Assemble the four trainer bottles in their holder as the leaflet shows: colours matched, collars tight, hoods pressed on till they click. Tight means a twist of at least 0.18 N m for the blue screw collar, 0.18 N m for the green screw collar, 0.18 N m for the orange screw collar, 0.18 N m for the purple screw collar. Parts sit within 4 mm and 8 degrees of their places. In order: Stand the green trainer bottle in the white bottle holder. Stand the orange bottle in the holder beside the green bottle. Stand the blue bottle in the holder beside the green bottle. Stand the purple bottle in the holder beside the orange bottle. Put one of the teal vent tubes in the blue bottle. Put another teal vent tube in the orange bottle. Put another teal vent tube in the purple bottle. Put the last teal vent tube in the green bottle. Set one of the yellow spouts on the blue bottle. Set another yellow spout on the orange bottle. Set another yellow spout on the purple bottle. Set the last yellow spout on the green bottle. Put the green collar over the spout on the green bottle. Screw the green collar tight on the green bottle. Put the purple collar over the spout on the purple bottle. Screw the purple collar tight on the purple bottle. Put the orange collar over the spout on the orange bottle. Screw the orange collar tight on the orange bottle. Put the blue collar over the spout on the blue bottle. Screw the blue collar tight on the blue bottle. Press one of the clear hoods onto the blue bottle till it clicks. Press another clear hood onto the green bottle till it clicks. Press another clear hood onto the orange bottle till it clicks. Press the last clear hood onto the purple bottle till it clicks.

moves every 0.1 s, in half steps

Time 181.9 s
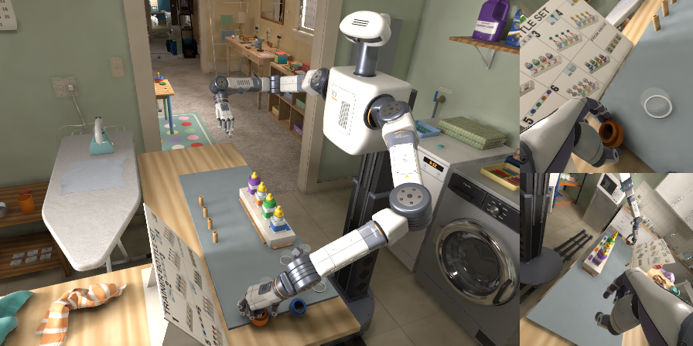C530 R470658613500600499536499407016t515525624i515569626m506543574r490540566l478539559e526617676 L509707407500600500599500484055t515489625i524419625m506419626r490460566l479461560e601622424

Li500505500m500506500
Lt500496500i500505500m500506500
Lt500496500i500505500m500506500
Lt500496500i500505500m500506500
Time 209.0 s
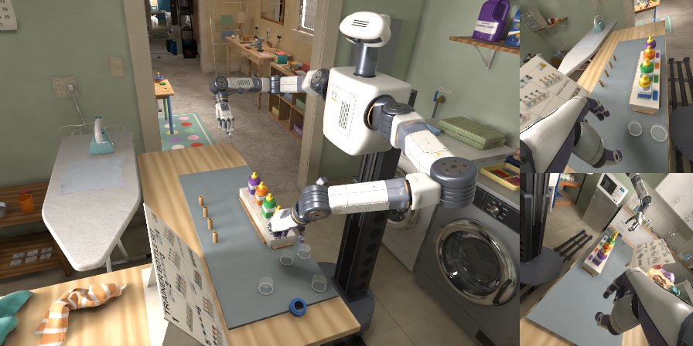C530 R470658613500600499536499407016t515525624i515569626m506543574r490540566l478539559e526618676 L530669447520596520590490458064t515493625i523414626m506414626r490459566l479461559e618600419

L513504443503442496500
L515502442503444496500
L515502442504444498500
L515504442504444498500
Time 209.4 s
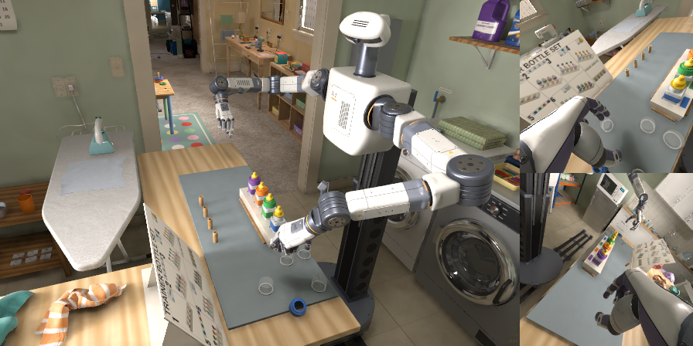C530 R470658613500600499536499407016t515525624i515569626m506543574r490540566l478539559e526618676 L532670436512595529599489496064t515493625i523414626m506414626r490459566l479461559e628599420

L516504444504442498500
L516504444504442498500
L516506444504442500500
L516516444504444500500
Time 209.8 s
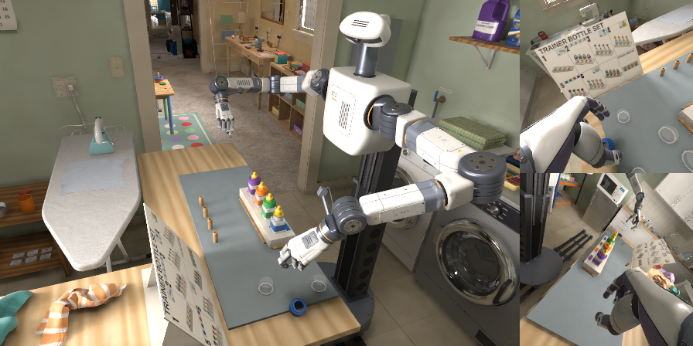C530 R470658613500600499536499407016t515525624i515569626m506543574r490540566l478539559e526618676 L535671424500594534593487535064t515493625i523414626m506414626r490459566l479461559e636598421

L516530444504444500500
L513556452504450500500
L511578460504460500500
L507594478502476499500e468512490
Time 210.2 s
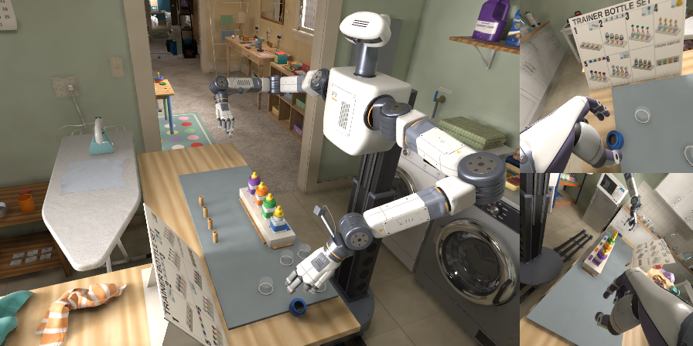C530 R470658613500600499536499407016t515525624i515569626m506543574r490540566l478539559e526618676 L537683415489593536577485562064t515493625i523414626m506414626r490459566l479461559e637598422

L502594490500490500500e459516490
L499586498e457518491
L500574500e462516493
L500544500e476514497
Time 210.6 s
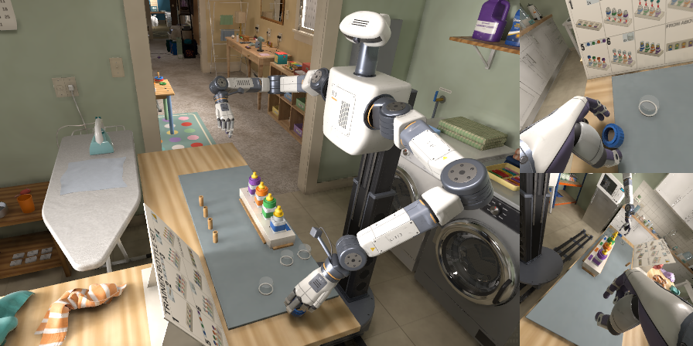C530 R470658613500600499536499407016t515525624i515569626m506543574r490540566l478539559e526617676 L537700415488593535576485564064t515493625i523414626m506414626r490459566l479461559e628602420

L500516500e490506498
hold
L500498500
hold
hold
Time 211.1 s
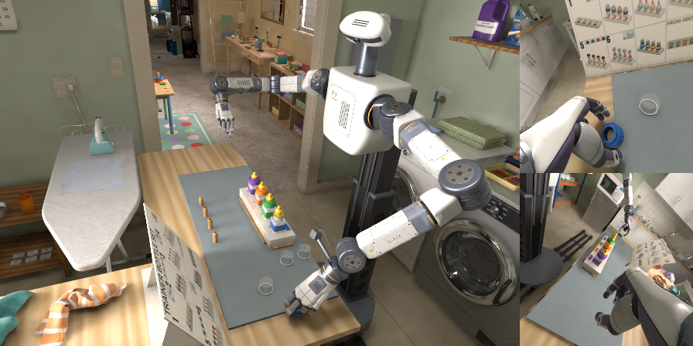C530 R470658613500600499536499407016t515525624i515569626m506543574r490540566l478539559e526618676 L537700415488593535576486564064t515493625i523414626m506414626r490459566l479461559e627602420

hold
L500518500
L500534500t500496500i500504500m500505500
L500540500
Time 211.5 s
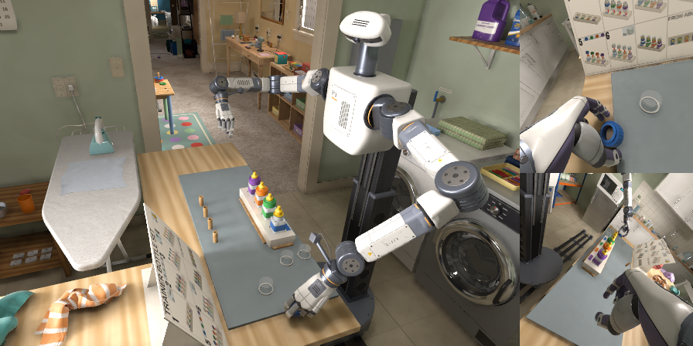C530 R470658613500600499536499407016t515525624i515569626m506543574r490540566l478539559e526618676 L537705415488593535576486564060t515491625i523416626m506416626r490459566l479461559e625603420

L499532498499500503500i500504500m500505500
L499518498t500496500i500505500m500505500
L502508499m500505500
Lt500496500i500505500m500506500
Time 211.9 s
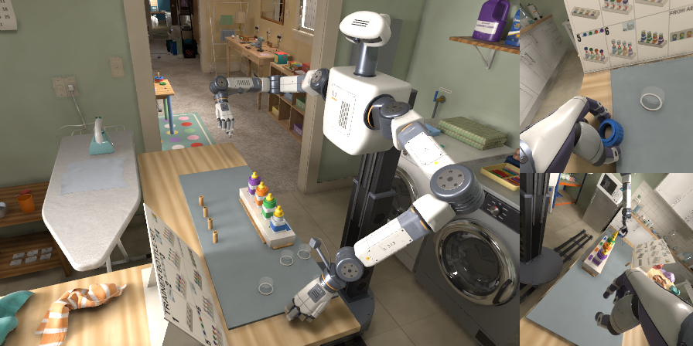C530 R470658613500600499536499407016t515525624i515569626m506543574r490540566l478539559e526617676 L537708415487593535576487564050t515487625i523421626m506423626r490459566l479461559e623605420

Lt500496500i500505500m500506500
Lt500496500i500505500m500506500
Lt499500500i500506500m500501500
Lt500497499i500502499m500502499
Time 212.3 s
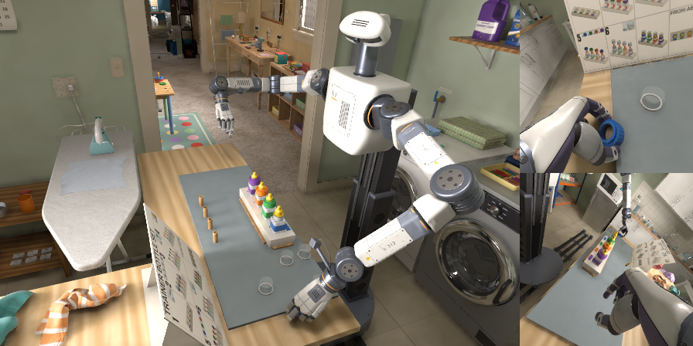C530 R470658613500600499536499407016t515525624i515569626m506543574r490540566l478539559e526617676 L537708415487593535576487564045t515486625i523426626m506426626r490459566l479461559e623605420

L499488512499500498500t500489498i500504499m500505498r500500498l500500499
L495464530496500497500t501482497i500506499m500508498r500500497l501500497
L489446557494500497500t502481497i499508499m500508498
L486444582491500496500i499509498m500510497r500500497l501499497
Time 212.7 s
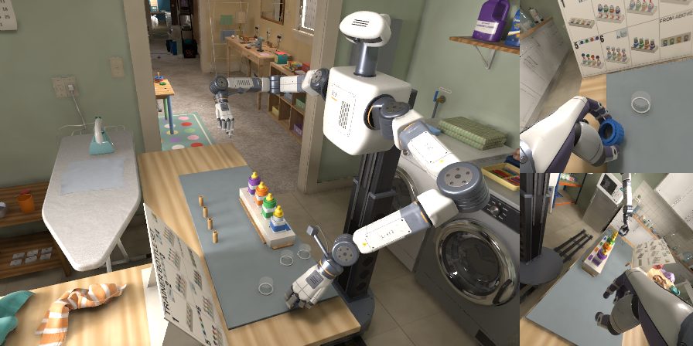C530 R470658612500600499536499407016t515525624i515569626m506543574r490540566l478539559e526617676 L536701422489594532576487564042t515483624i524426625m507427625r490460563l479461557e627604420

L484446599488500495500t502482497i499510498r500500497
L482446604487500496500l500500498
L481444607487500496500r500500497l500500498
L480446605488500495500
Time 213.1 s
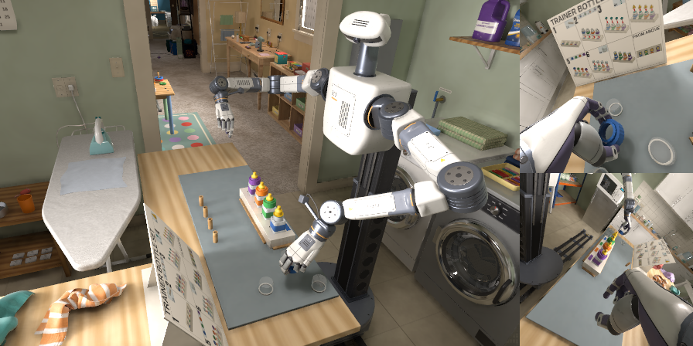C530 R470658613500600499536499407016t515525624i515569626m506543574r490540566l478539559e526618676 L533690443491597523575491565042t515484624i524427625m507428625r490460560l479460554e626604420

L482448604488500495500r500499497l500499498e445508495
L481448607488502495500
L482448604487502496500
L483448606487502493500r499499498l500499499
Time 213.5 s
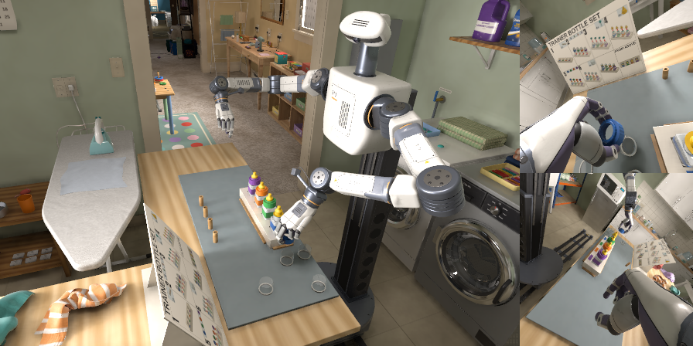C530 R470658613500600499536499407016t515525624i515569626m506543574r490540566l478539559e526617676 L530679464494599514575495566042t515484624i524427625m507428625r490459557l479459552e613606419

L482448604487500493500
L481448607487500493500e365518523
L480448605487500493500e355514537
L481448607486502494500e347508553
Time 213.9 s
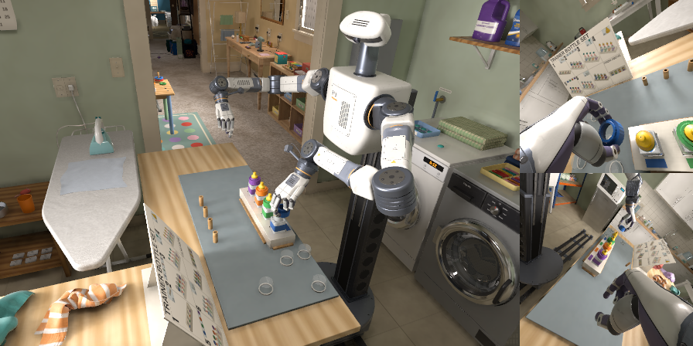C530 R470658612500600499536500407016t515525624i515569626m506543574r490540566l478539559e526617676 L526668485498600505575498566042t515484624i524427625m507428625r490458556l478459551e588610424

L485470589488500495500e374514557
L490506559494500497500e419516544
L497530529496500497500
L499528512
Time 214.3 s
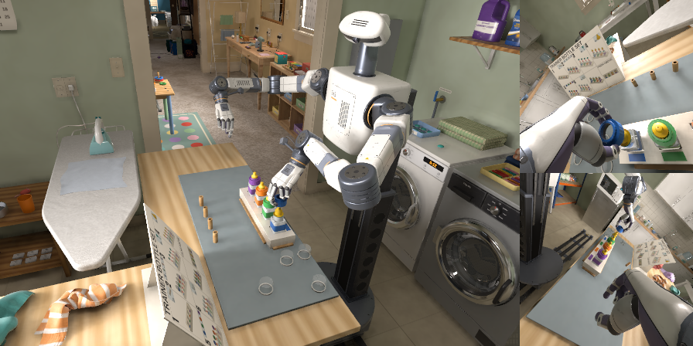C530 R470658613500600499536499407016t515525624i515569626m506543574r490540566l478539559e526618676 L525669496500600500575500566042t515484624i524427625m507428625r490458556l478459551e570614433

L500514504
hold
hold
hold
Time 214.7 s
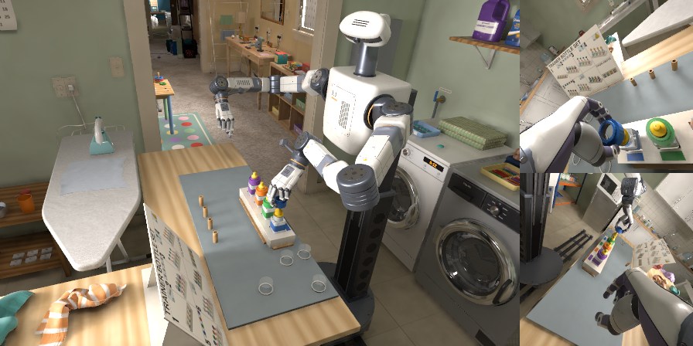C530 R470658613500600499536499407016t515525624i515569626m506543574r490540566l478539559e526617676 L525670496500600500575500566042t515484624i524427625m507428625r490458556l478459551e569615433

L500500500
hold
hold
L499504498
L499510498
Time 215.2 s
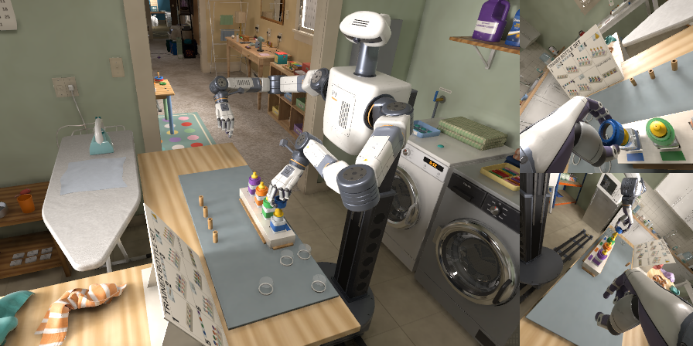C530 R470658613500600499536499407016t515525624i515569626m506543574r490540566l478539559e526617676 L525670496500600500575500566042t515484624i524427625m507428625r490458556l478459551e569615433

L499520498
L499528498t503481497m499509498r500499499
L500534500
L500536500
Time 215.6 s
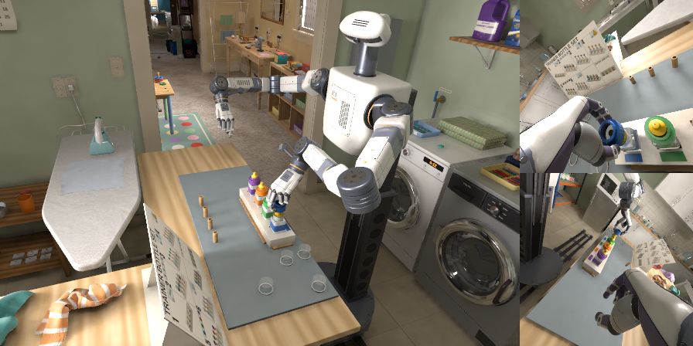C530 R470658613500600499536499407016t515525624i515569626m506543574r490540566l478539559e526617676 L525675496500600500575500566042t517484624i524426625m506428625r490457556l478459551e570617434

L500532500
L500528500
L500522500
L500516500
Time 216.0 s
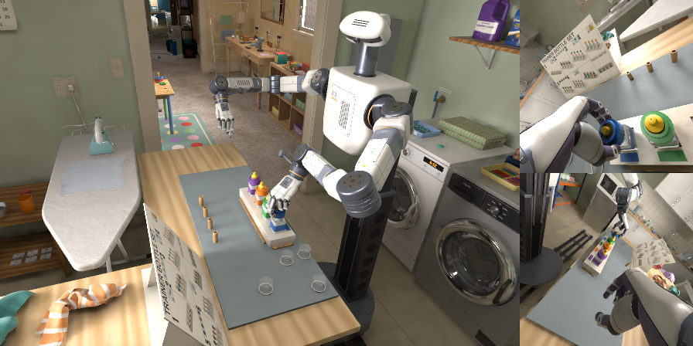C530 R470658613500600499536499407016t515525624i515569626m506543574r490540566l478539559e526617676 L524681496500600500575500566042t517484624i524426625m506428625r490457556l478459551e571621434

L500508500t500481497
hold
hold
Le505510502
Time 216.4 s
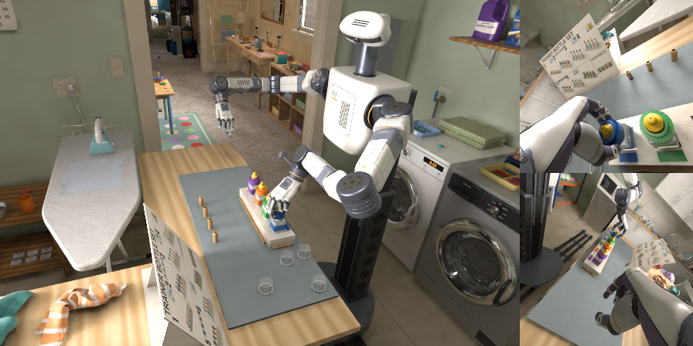C530 R470658613500600499536499407016t515525624i515569626m506543574r490540566l478539559e526617676 L524682496500600500575500566042t517484624i524426625m506428625r490457556l478459551e571621434

Le520536503
Le535558507
Le541568510
Le541568517
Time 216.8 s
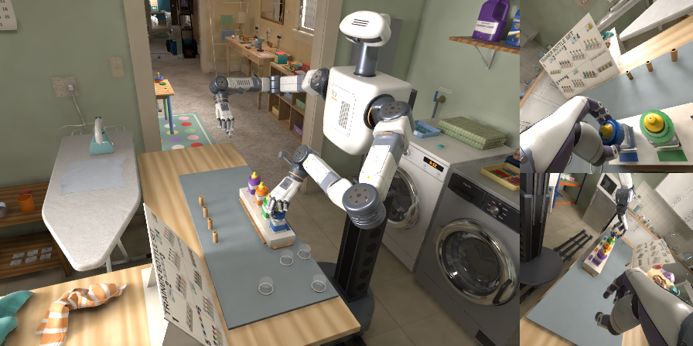C530 R470658613500600499536499407016t515525624i515569626m506543574r490540566l478539559e526617676 L524682496500600500575500566042t516484624i524426625m506428625r490457556l478459551e576631436

Le540568520
Le540566524
Le540564529
Le539562532
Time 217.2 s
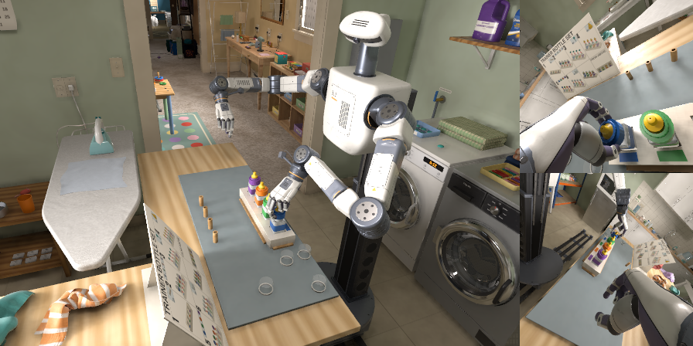C530 R470658613500600499536499407016t515525624i515569626m506543574r490540566l478539559e526618676 L524682496500600500575500566042t516484624i524426625m506428625r490457556l478459551e584644440

Le539560536
Le540562542
Le538558548
Le532552544
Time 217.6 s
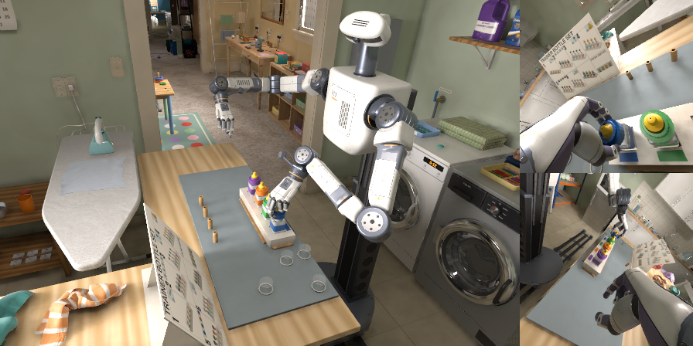C530 R470658613500600499536499407016t515525624i515569626m506543574r490540566l478539559e526617676 L525682496500600500575499566042t516484624i524426625m506428625r490457556l478459551e592656448

hold
L500502500
L500502500
hold
Lt500482496i498509498m501508497
L500502500500504500500
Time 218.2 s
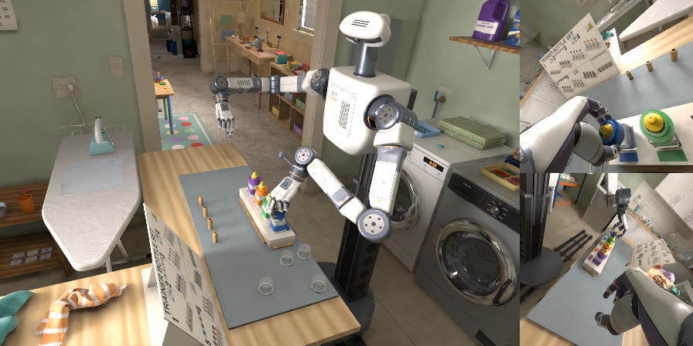C530 R470658613500600499536499407016t515525624i515569626m506543574r490540566l478539559e526618676 L525682496500600500575500566042t516484624i524426625m506428625r490457556l478459551e595659451

L500502500500538500500
L498502501500580500500
L500502500500606500500
L500502500502612499500
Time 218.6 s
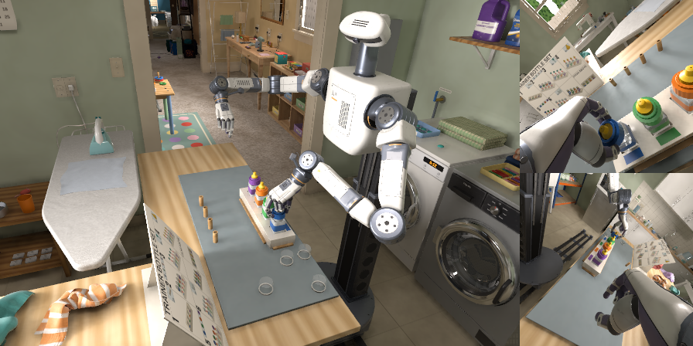C530 R470658613500600499536499407016t515525624i515569626m506543574r490540566l478539559e526618676 L524683496501600499596500527042t516484624i523427625m507428625r490457556l478459551e601651440

L501502502502612499500
L501502502502610499500
L501502502503608501500
L501502502503604501500e476418463
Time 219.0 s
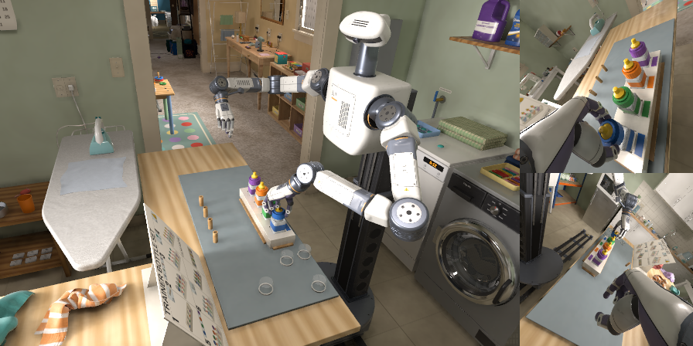C530 R470658613500600499536499407016t515525624i515569626m506543574r490540566l478539559e526618676 L524683496501600499588499453042t516484624i523426625m507428625r490457556l478459551e606635429

L500502500503600501500e456422471
L499502498502594499500
L499502498502596499500
L501502502502602499500
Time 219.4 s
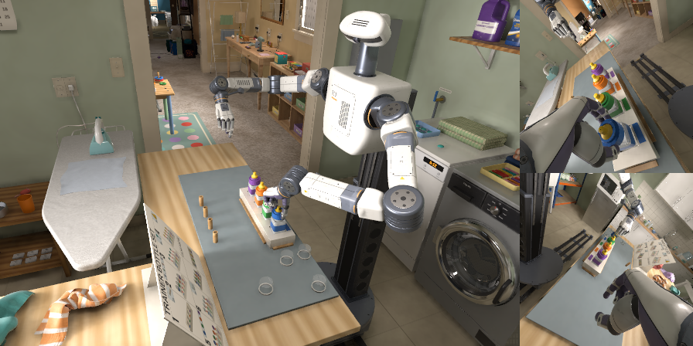C530 R470658613500600499536499407016t515525624i515569626m506543574r490540566l478539559e526617676 L524683496500600499540499408042t515484624i523427625m507428625r490457556l478459551e597625426

L503502501500608500500
L502502499500610500500
L500502500499612498500e407502537
L500502500499610498500
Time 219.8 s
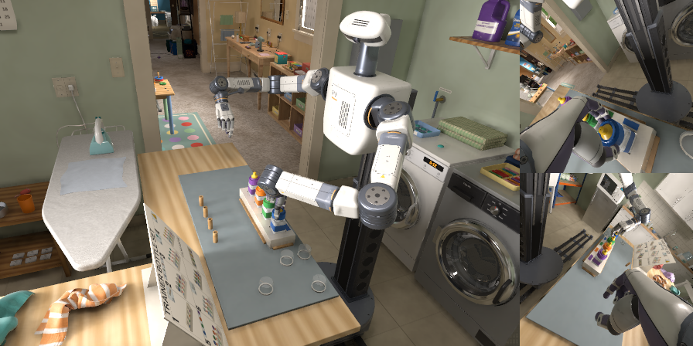C530 R470658613500600499536499407016t515525624i515569626m506543574r490540566l478539559e526617676 L525683497499600500466500406042t515484624i523427625m507428625r490457556l478459551e581627432

L500500500499610498500
L502500499500612500500
L502500499498598501500t500489499i500506499m500505499
L500500500498562501500t500498500i500501500m500501500e458490527
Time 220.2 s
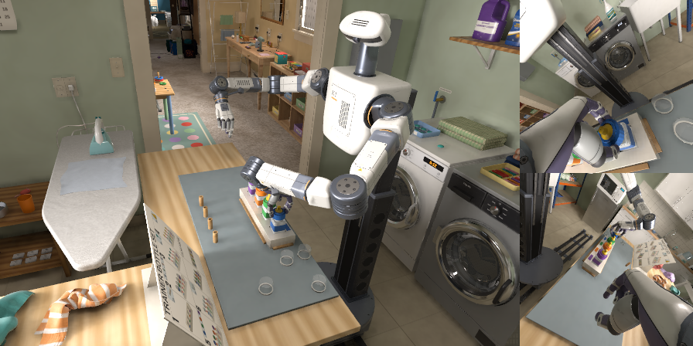C530 R470658613500600499536499407016t515525624i515569626m506543574r490540566l478539559e526617676 L525683497499600501411500454042t515484624i523427625m507428625r490457556l478459551e565626441

L500500500497526499500t500502500i500498500m500498500
Lt500503500i499496500m500496500
L499500498500484500500t500506500i500493500m500491500r500501501l500501501
L498500496500442500500i500493500m500491500r500501502l500501504
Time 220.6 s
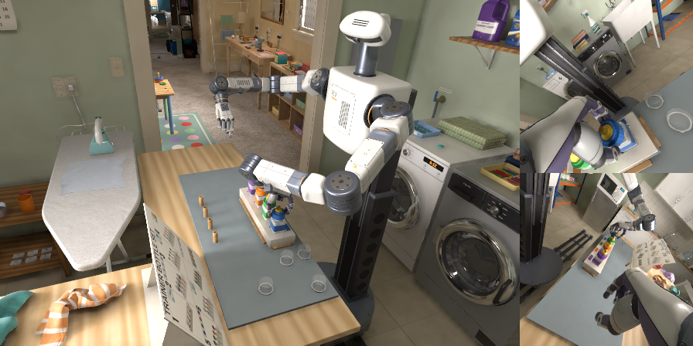C530 R470658613500600499536499407016t515525624i515569626m506543574r490540566l478539559e526617676 L525683497500600500408500461051t515488624i523422625m507423625r490458556l478459551e563625442

L498500496500402500500t500502500m500494500r500502506l500501503
L501498497500384500500t500499500r500501504l501501506e586504448
L502498499500382500500
L500498500501380502500r500500502l501501504
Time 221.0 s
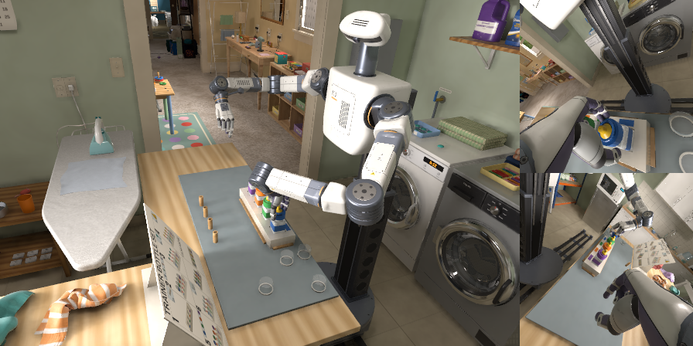C530 R470658612500600499536499407016t515525624i515569626m506543574r490540566l478539559e526617676 L525683496500600499457499410057t515490624i523417625m507417625r490459561l478461558e578626433

L501500502501384502500r500500502e598492458
L500500500501386502500r500500502
L500500500501390502500r500500502
L501498502503392501500r500500502e575508488
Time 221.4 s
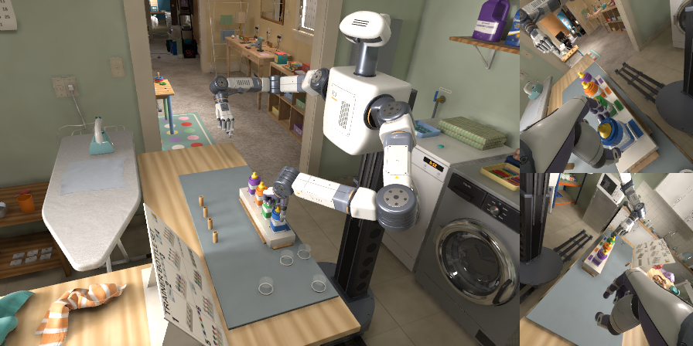C530 R470658613500600499536499407016t515525624i515569626m506543574r490540566l478539559e526617676 L525683496501600499534498406057t515489624i523417625m507417625r490459564l479461559e595625426

L500498504502396504500r500500502e569544507
L500500504501396502500r500500502e563582530
L500500500499390503500e547592543
L499498498499384503500
